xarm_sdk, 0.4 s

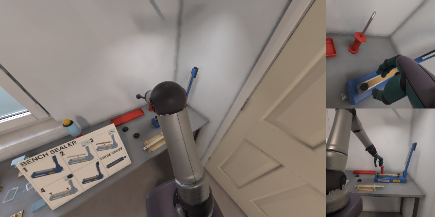R 640 -7 919, 0 0 -100, 83 -55 1, 36, tips 15 22 124, 24 72 126, 6 72 125, -10 40 66, -21 39 60. Base. Camera 22 130 1502, 71 -22 -67, -29 -96 0
arm.set_servo_cartesian([639.9, -6.8, 919.1, 179.7, 0.1, 56.4])
arm.set_gripper_position(316)
arm.move_thumb(15.2, 21.7, 124.2)
arm.move_index(23.8, 72.3, 125.6)
arm.move_middle(6.0, 72.4, 125.4)
arm.move_ring(-9.8, 40.1, 66.1)
arm.move_little(-21.5, 39.3, 59.5)
base.move(0.0, 0.0, 0.0)

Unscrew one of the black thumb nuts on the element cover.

arm.set_servo_cartesian([640.6, -6.9, 885.1, 179.7, 0.1, 56.4])
arm.set_gripper_position(314)
arm.move_thumb(15.3, 21.5, 124.2)
arm.move_index(23.7, 71.9, 125.8)
arm.move_middle(6.0, 72.8, 125.5)
arm.move_ring(-9.7, 40.2, 66.3)
arm.move_little(-20.8, 39.3, 58.9)
base.move(-0.1, 0.0, 0.0)
